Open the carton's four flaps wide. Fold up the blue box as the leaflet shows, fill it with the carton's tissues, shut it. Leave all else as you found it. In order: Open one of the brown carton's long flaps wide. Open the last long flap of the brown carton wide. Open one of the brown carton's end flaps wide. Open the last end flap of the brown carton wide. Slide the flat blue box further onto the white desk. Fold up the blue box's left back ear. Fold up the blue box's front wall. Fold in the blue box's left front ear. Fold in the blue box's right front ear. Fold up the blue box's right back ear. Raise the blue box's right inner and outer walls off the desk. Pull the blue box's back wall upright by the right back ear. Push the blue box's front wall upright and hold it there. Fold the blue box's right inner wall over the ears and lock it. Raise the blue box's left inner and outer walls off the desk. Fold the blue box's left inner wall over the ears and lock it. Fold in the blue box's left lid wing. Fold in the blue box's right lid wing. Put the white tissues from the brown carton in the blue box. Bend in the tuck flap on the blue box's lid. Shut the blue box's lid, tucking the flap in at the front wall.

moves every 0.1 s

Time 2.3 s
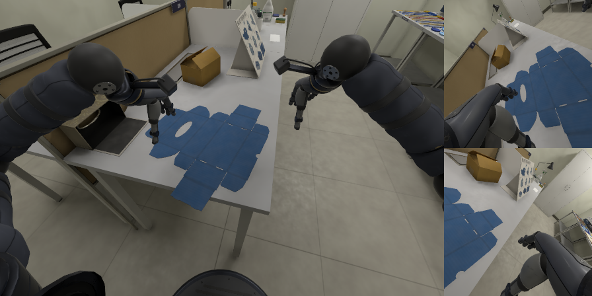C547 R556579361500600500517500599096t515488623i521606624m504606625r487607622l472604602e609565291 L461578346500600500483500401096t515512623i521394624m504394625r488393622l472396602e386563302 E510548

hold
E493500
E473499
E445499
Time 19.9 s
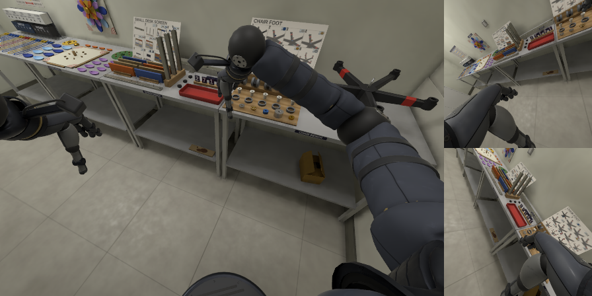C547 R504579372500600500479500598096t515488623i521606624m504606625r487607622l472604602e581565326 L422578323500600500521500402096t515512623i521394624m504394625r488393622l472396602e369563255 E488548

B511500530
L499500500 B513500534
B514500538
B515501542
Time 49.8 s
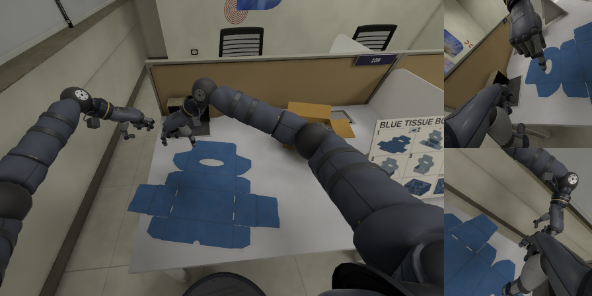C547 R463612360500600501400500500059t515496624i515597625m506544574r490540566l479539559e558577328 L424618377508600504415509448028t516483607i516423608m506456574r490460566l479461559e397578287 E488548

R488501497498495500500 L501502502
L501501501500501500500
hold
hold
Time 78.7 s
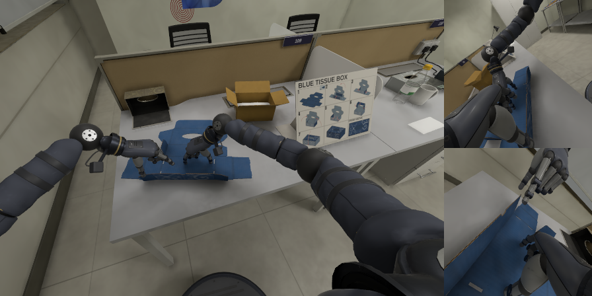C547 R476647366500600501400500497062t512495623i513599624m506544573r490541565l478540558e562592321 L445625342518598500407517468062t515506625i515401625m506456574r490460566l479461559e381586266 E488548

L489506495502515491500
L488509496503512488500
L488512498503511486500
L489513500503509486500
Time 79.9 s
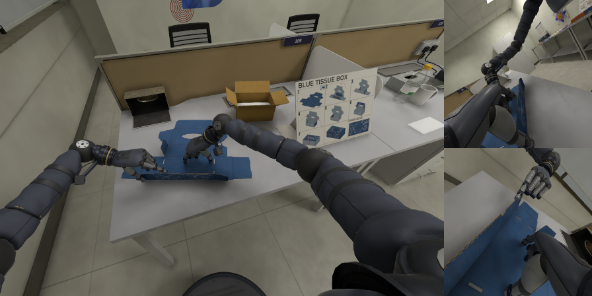C547 R476647366500600501400500497062t512494623i513599624m506544573r490541565l478540558e562592321 L439634342547588500412547494061t515505624i515401625m506456574r490460566l479461559e388595267 E488548

L498502510500502500500t500501500
R503515498 L498500513
L499499514
L501500519
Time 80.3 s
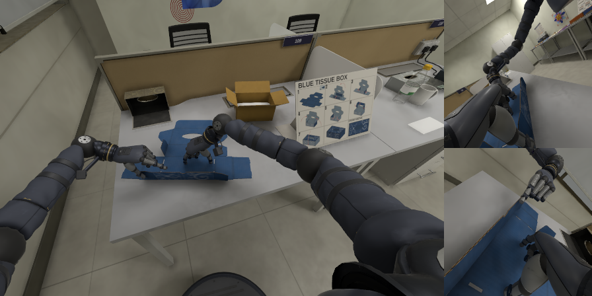C547 R476647366500600501400500497062t511494623i513599624m506544573r490541565l478540558e562592321 L438634346547588499412547495062t516506624i515401625m506456574r490460566l479461559e392594272 E488548

L502500524
L506500524t499499500
L510501521
L514501519498500500500t498499500e518490521
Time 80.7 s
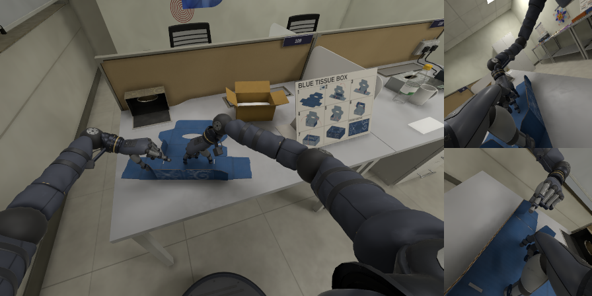C547 R476647366500600501400500497062t511494623i513599624m506544573r490541565l478540558e562592321 L441634355547588499412547495062t516506624i515401625m506456574r490460566l479461559e399592282 E488548

L518499516496500500500
L521498510495500500500
L523498503495500500500t498499500
L523497496496500500500
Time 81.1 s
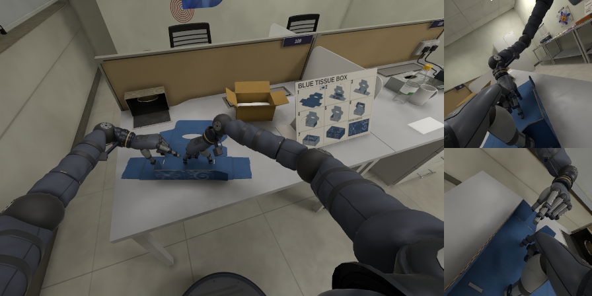C547 R476647366500600501400500497062t511494623i513599624m506544573r490541565l478540558e562592321 L449633358547588493412547492062t515506624i515401625m506456574r490460566l479461559e405590288 E488548

L521497489496500500500
L518500483496500500500t500499501
L515502481497500500500
L509505480
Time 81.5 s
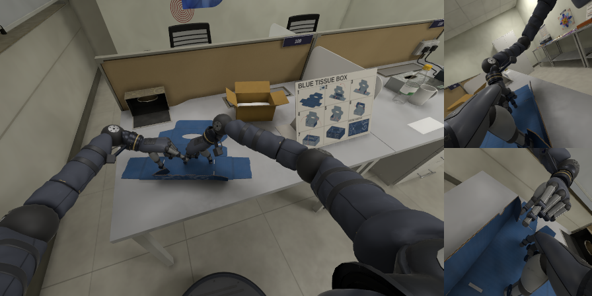C547 R476647366500600501400500497062t511494623i513599624m506544573r490541565l478540558e562592321 L458632351546588488412546490062t513506625i515401625m506456574r490460566l479461559e402594282 E488548

L505506483t501498500
L502505490e492503491
L500502499t502500500
L496496511
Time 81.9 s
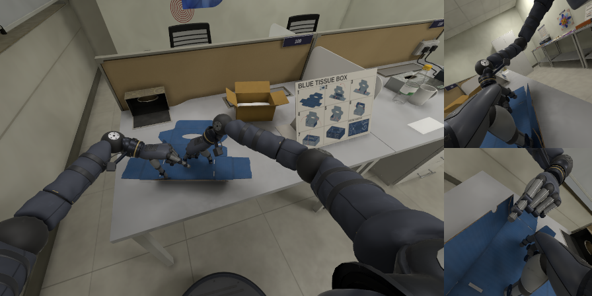C547 R476647366500600501400500497062t511494623i513599624m506544573r490541565l478540558e562593321 L459633346546588488412546490061t514505625i515401625m506456574r490460566l479461559e398596278 E488548

L490491521501500499500t502501500
L484490524503500500500
L479493520504500500500
L477496512505500500500
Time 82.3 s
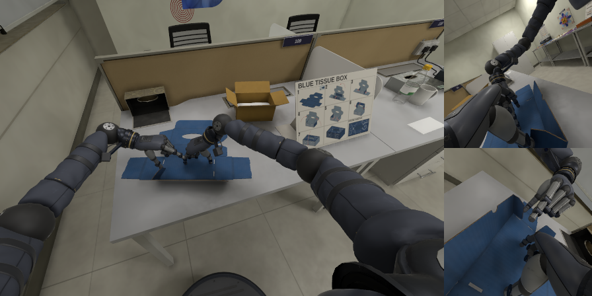C547 R476647366500600501400500497062t511494623i513599624m506544573r490541565l478540558e562592321 L453629354547588492412546492062t515505625i515401625m506456574r490460566l479461559e401591284 E488548

L478497505504500500500
L486499502502500500500t499500500
L495500502501500500500
L500502502
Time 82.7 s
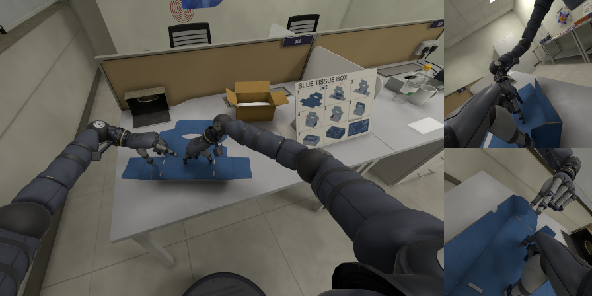C547 R476647366500600501400500497062t511494623i513599624m506544573r490541565l478540558e562593321 L447628356547588496412547494062t515506625i515401625m506456574r490460566l479461559e400590283 E488548

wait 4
L500502502
hold
hold
hold
R502515498 L498501501
